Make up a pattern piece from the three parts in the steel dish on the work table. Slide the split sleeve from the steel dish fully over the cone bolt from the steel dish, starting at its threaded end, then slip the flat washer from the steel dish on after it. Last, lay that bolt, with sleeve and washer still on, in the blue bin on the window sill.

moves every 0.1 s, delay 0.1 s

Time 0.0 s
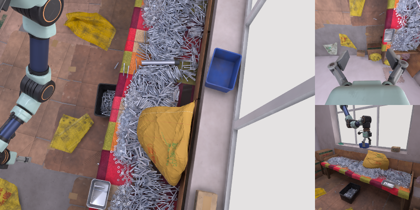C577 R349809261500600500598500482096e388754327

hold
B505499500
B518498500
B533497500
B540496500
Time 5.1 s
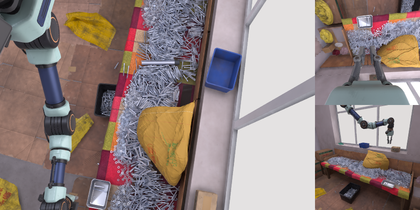C577 R413811216500600500522500598014e411759292

R500522500e500521501
R500519499e500520500
R500520500e500522500
R500520500e500522501
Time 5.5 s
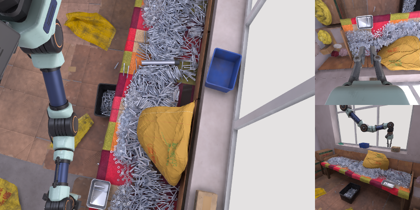C577 R413822216500600500522500598014e411770292

R500521500e500522501
R500522500e500522500
R500522500e500521500
R500521500e500521500
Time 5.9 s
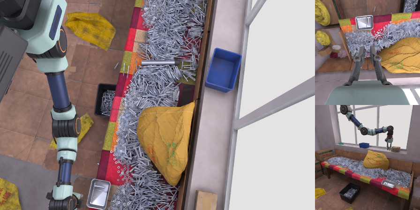C577 R413832216500600500522500598014e411780292

R500520500e500521500
R500521500e500521501
R500521500e500521500
R500522500e500522500
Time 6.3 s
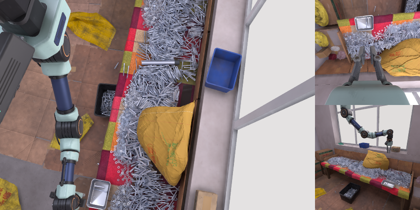C577 R413840216500600500522500598014e411787292

R500521500e500522500
R500521500e500521500
R500521500e500521500
R500522500e500521500
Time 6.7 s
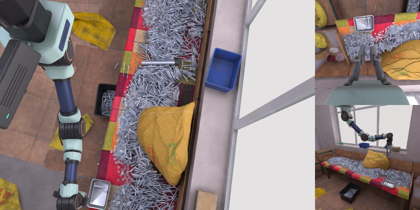C577 R413849216500600500522500598014e411796292

R500520500e500521500
R500521500e500521500
R500521500e500521500
R500520500e500521500
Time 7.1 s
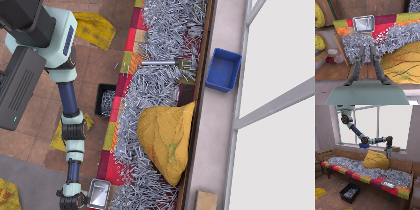C577 R413860216500600500522500598014e411808292

R500519500e500521500
R500521500e500522500
R500523500e500522500
R500522500e500522500
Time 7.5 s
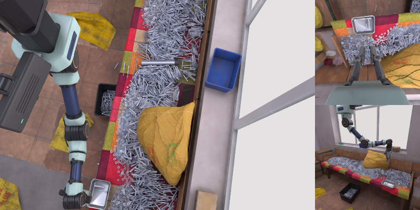C577 R413868216500600500522500598014e411815292

R500521500e500521500
R500521500e500521500
R500521500e500521500
R500520500e500521500
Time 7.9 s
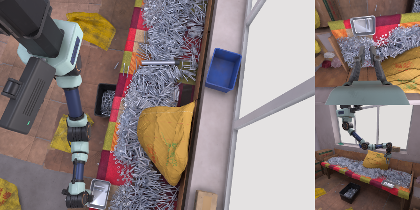C577 R413877216500600500522500598014e411824292

R500520500e500521500
R500522500e500522500
R500522500e500522500
R500520500e500522500
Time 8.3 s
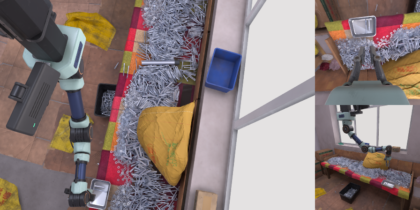C577 R413886216500600500522500598014e411834292

R500517500e500522500
R500514500e500518500
R500510500e500512500
R500506499e500506500
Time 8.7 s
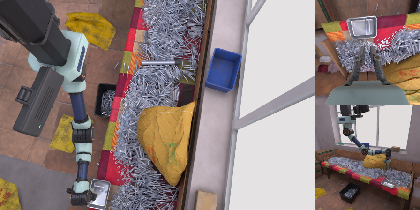C577 R413894216500600500522500598014e411843292

R500504500
hold
hold
hold
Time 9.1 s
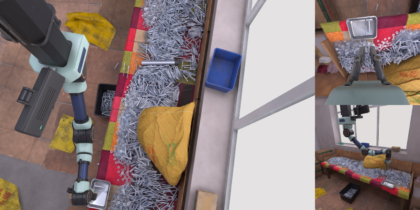C577 R413896216500600500522500598014e411844292

R500502500
R500507500e500507500
R500512500e500514500
R500517500e500519500
R500522500e500521500
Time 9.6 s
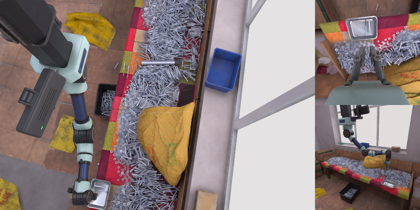C577 R413899216500600500522500598014e411847292

R500528500e500523501
R500528500e500522501
R500523500e500521501
R500521500e500521501
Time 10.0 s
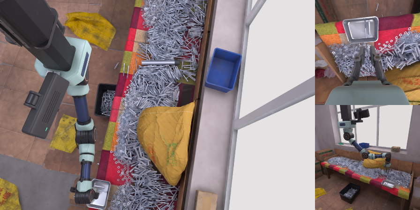C577 R413910216500600500522500598014e411857292

R500519500e500520500
R500520500e500520500
R500520500e500521500
R500521500e500521500
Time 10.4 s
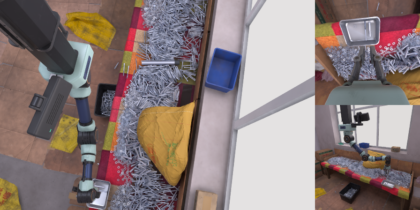C577 R413919216500600500522500598014e411866292

R500521500e500521500
R500519500e500520500
R500519500e500520500
R500520500e500521500
